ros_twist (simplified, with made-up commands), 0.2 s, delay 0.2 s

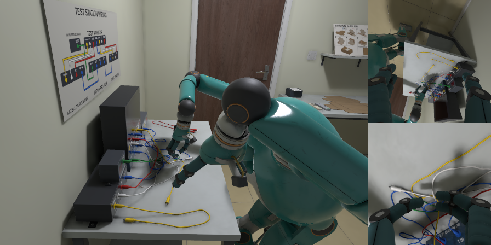R 431 -104 68, 13 -7 -99, 68 73 4, 20, tips 0 -19 129, 12 18 130, -12 18 131. L 350 386 298, 12 -41 -90, 96 26 1, 126, tips 0 75 145, 12 -74 147, -12 -74 147. Base. Camera 418 820 613, -1 -92 -38, -100 0 4

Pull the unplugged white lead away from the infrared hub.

right_twist: {linear: {x: 0.000, y: 0.000, z: 0.000}, angular: {x: -0.01, y: 0.01, z: -0.01}}
right_gripper: {position: 0.020}
right_thumb: {thumb_x: 0.000, thumb_y: 0.000, thumb_z: 0.000}
right_index: {index_x: 0.000, index_y: 0.000, index_z: 0.000}
right_middle: {middle_x: 0.000, middle_y: 0.000, middle_z: 0.000}
left_twist: {linear: {x: 0.000, y: 0.000, z: 0.000}, angular: {x: 0.00, y: 0.00, z: 0.00}}
left_gripper: {position: 0.126}
left_thumb: {thumb_x: 0.000, thumb_y: 0.000, thumb_z: 0.000}
left_index: {index_x: 0.000, index_y: 0.000, index_z: 0.000}
left_middle: {middle_x: 0.000, middle_y: 0.000, middle_z: 0.000}
cmd_vel: {linear: {x: 0.000, y: 0.000}, angular: {z: 0.00}}
